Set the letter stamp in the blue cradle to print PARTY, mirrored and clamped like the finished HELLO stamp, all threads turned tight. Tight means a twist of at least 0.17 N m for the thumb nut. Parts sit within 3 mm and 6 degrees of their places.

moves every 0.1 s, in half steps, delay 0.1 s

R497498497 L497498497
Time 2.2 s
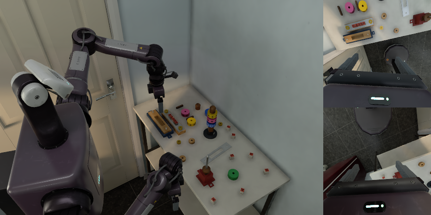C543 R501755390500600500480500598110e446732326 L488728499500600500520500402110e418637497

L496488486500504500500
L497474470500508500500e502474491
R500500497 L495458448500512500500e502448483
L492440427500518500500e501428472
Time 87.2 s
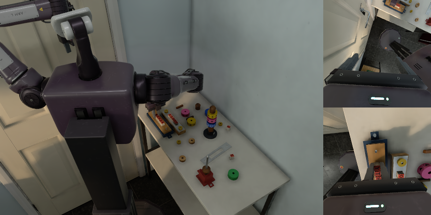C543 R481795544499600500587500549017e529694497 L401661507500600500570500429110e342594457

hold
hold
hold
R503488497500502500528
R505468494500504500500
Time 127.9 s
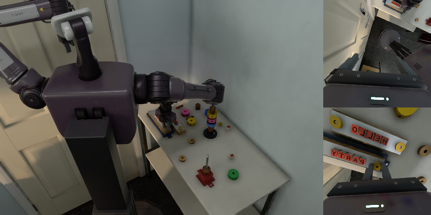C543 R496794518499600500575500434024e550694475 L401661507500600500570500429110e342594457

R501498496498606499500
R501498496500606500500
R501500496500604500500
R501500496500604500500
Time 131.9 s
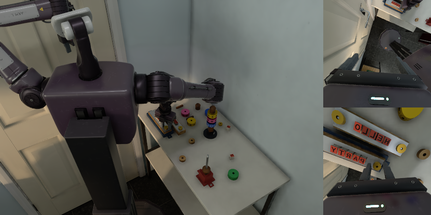C543 R495794518500600499590500457035e549693477 L402661507500600500570500429110e342594457

R500498497500392500500
R498498499500392500500
R498500499500392500500
R498500499500390500500
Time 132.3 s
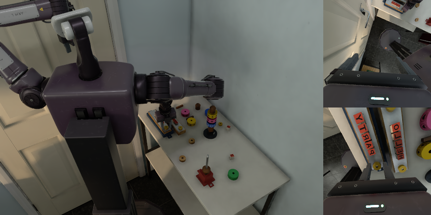C543 R496794518500600499593500538035e549690479 L402661507500600500570500429110e342594457

R498498499500390500500e500482518
R498498499500390500500
R500498497500392500500
R500498497500392500500
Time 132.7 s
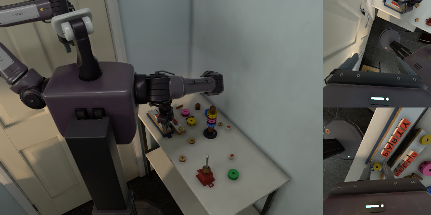C543 R495794518501600500534500594035e549687482 L402661507500600500570500429110e342594457

R498498499502400501466
R498498499500436500500
hold
hold
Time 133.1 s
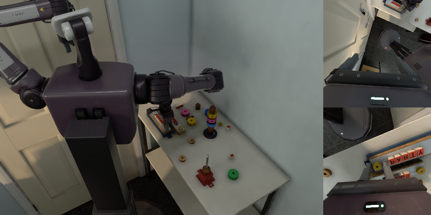C543 R495794518500600500475500597035e549685484 L402661507500600500570500429110e342594457

hold
hold
R498498499502508501500
R500498497502546501500
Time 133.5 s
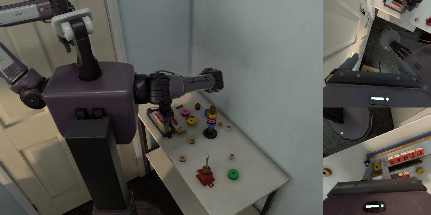C543 R495794518500600500476500597024e549685484 L402661507500600500570500429110e342594457

R500498497500588500500
R500498497500604500500
R500498497500608500500
R500498497500610500500
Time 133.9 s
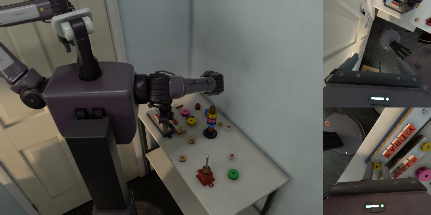C543 R495794518500600500540500592024e550687482 L402661507500600500570500429110e342594457

R500498497500608500500
R500498497500608500500e497510495
R500498497500610500500
R500498497500610500500
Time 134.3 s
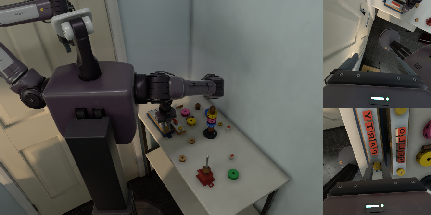C543 R495794518500600500595500532024e550690480 L401661507500600500570500429110e342594457

R500498497500608500500
R500500497500608500500
R498500499500608500500
R498498499500608500500
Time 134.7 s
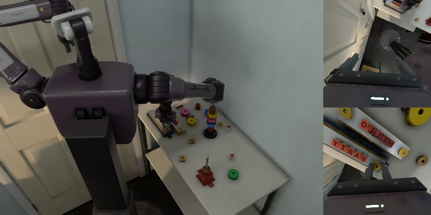C543 R495794518500600500582500443024e549694476 L401661507500600500570500429110e342594457

R498498499500610500500
R498498499500610500500
R500498497500608500500
R498498499500608500500e497510495
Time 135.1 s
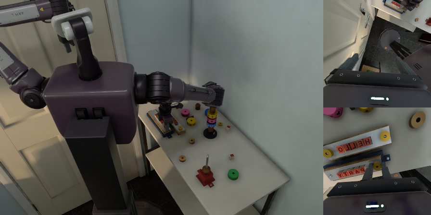C543 R495794518500600500513500401024e549697473 L402661507500600500570500429110e342594457

R498500499500610500500
R498498499500610500500
R498498499500608500500
R498498499500608500500
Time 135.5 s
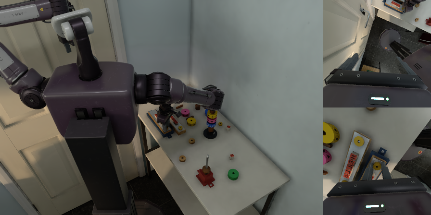C543 R495794518500600500444500417024e548699471 L402661507500600500570500429110e342594457

R500498497500608500500
R500498497502610501500
R498500499500610500500
R498498499500608500500
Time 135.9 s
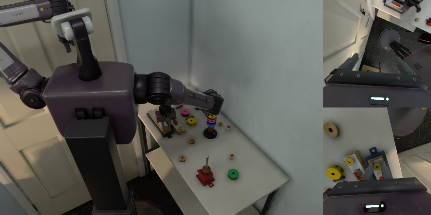C543 R495794518500600500400500497024e547704467 L401661507500600500570500429110e342594457

R498498499500608500500e492512491
R500498497500610500500
R498498499500602500510
R500500497500562500500
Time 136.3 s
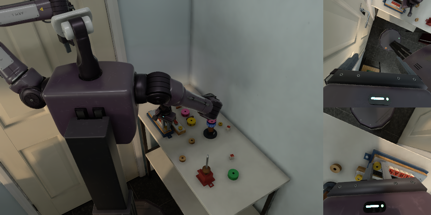C543 R495794518500600500423500563024e545706465 L402661507500600500570500429110e342594457

R500500497500522500500
hold
R498498499
hold
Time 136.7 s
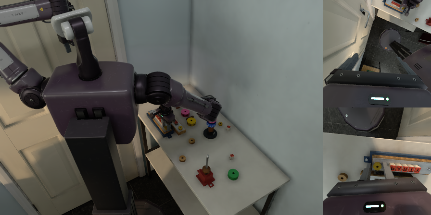C543 R496794518500600500436500577034e544707464 L402661507500600500570500429110e342594457

hold
hold
R500498497502454501500
R500498497502406501500
R498498499501392498500
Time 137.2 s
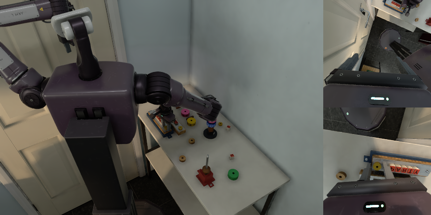C543 R495794517500600500426500567034e545707464 L401661507500600500570500429110e342594457

R498500499501392498500
R498500499500392500500
R500498497500390500500
R501498498500390500500
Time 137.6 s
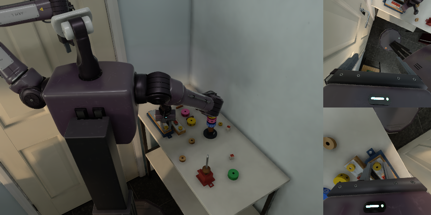C543 R495794517500600500400500490034e547703467 L402661507500600500570500429110e342594457

R498498499500392500500e506482521
R498498499500392500500
R500498497500390500500
R500498497500392500500
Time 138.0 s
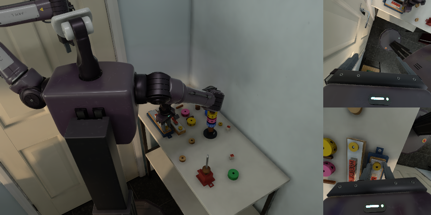C543 R495794517500600500440500420034e548699471 L402661507500600500570500429110e342594457

R498498499500392500500
R498498499500390500500
R500498497500392500500
R500498497502392501500
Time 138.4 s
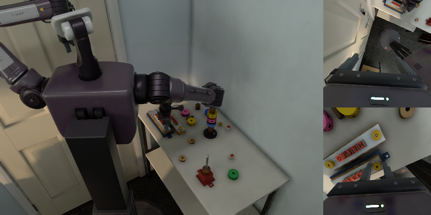C543 R496794517500600499519499402034e549697474 L402661507500600500570500429110e342594457

R498500499502392501500
R498500499501390498500
R498498499501390498500e498482520
R498498499500392500500
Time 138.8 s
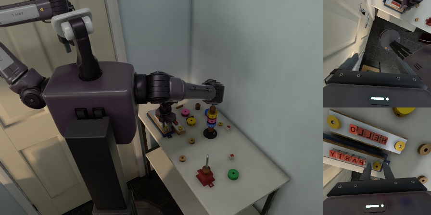C543 R496794517500600500586500448034e549694476 L402661507500600500570500429110e342594457

R501498498500392500500
R500498497500392500500
R500498497500392500500
R498498499500390500500
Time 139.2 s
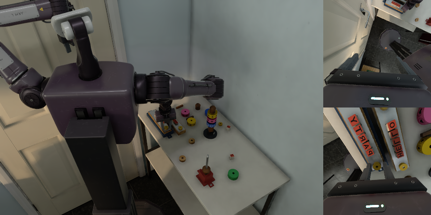C543 R496794517500600500596500528034e549690479 L402661507500600500570500429110e342594457

R498498499500390500500
R498498499500392500500
R498498499500392500500
R498498499500392500500
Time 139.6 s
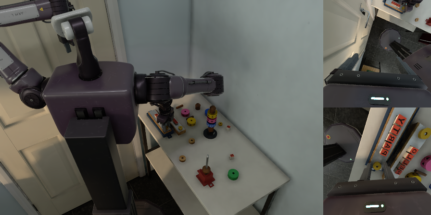C543 R496794517501600500543500590034e549687482 L402661507500600500570500429110e342594457

R500500497500400500466
R500500497500436500500
R498498499
hold
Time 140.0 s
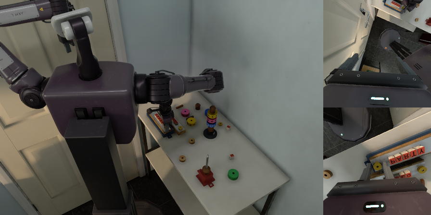C543 R496794518500600500477500597034e549685484 L402661507500600500570500429110e342594457

hold
R500498497500500500500
R500498497500508500500
R500498497500546500500
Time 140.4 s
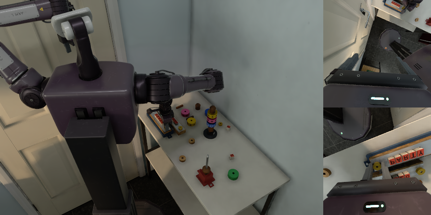C543 R495794518500600500475500597024e549685484 L402661507500600500570500429110e342594457

R500498497500588500500
R500498497500606500500e500510494
R500498497500608500500
R500498497500608500500
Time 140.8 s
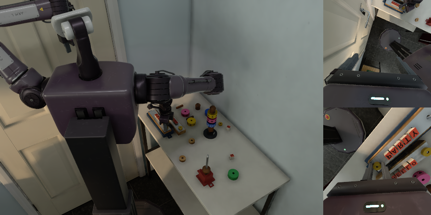C543 R495794518500600500530500595024e549687482 L402661507500600500570500429110e342594457

R500498497500610500500
R500498497500608500500
R500498497500608500500
R500498497500610500500
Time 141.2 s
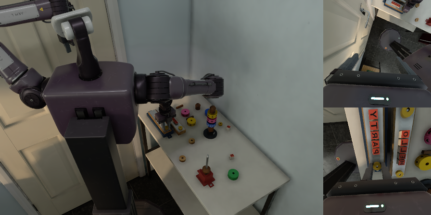C543 R495794518500600500591500542024e549690480 L401661507500600500570500429110e342594457

R500498497500608500500
R500498497500608500500
R500498497500610500500
R500498497500608500500
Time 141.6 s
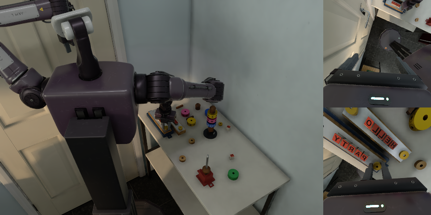C543 R495794518500600499592500461024e549693477 L401661507500600500570500429110e342594457

R500498497500608500500e497510495
R500498497500610500500
R500498497500610500500
R500498497500608500500
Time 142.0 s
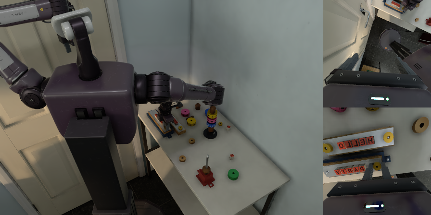C543 R495794518499600499523500403024e549697473 L401661507500600500570500429110e342594457

R500498497500608500500
R500498497500608500500
R500498497500608500500
R500498497500610500500
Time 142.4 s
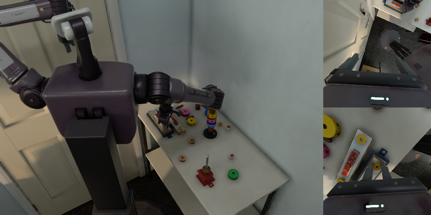C543 R495794518499600500453499412024e548699471 L401661507500600500570500429110e342594457

R500498497500610500500
R500498497500610500500e494512492
R500498497500608500500
R500498497500608500500
